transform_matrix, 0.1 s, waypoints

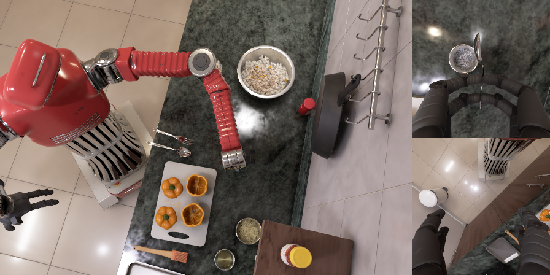R 380 -201 290, 0 0 -100, 0 100 0, 126, tips 18 -74 147, 18 74 147, -18 74 147, -18 -74 147. L 554 486 56, -10 27 -96, 53 83 18, 0, tips 18 8 130, 18 -6 130, -18 -7 129, -18 7 130. Camera 727 224 1412, -22 14 -97, 53 85 0
right matrix: -1.000 -0.001 -0.002 0.380 -0.001 1.000 0.001 -0.201 0.002 0.001 -1.000 0.290; gripper: 0.126; thumb: 0.018 -0.074 0.147; index: 0.018 0.074 0.147; middle: -0.018 0.074 0.147; ring: -0.018 -0.074 0.147
left matrix: -0.841 0.532 -0.100 0.554 0.491 0.827 0.273 0.486 0.228 0.181 -0.957 0.056; gripper: 0.000; thumb: 0.018 0.008 0.130; index: 0.018 -0.006 0.130; middle: -0.018 -0.007 0.129; ring: -0.018 0.007 0.130

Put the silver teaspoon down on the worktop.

right matrix: -1.000 -0.001 -0.001 0.380 -0.001 1.000 0.000 -0.200 0.001 0.000 -1.000 0.290
left matrix: -0.853 0.510 0.115 0.570 0.521 0.816 0.249 0.543 0.034 0.272 -0.962 0.051; thumb: 0.018 0.007 0.129; index: 0.018 -0.002 0.128; middle: -0.018 -0.005 0.128; ring: -0.018 0.003 0.128
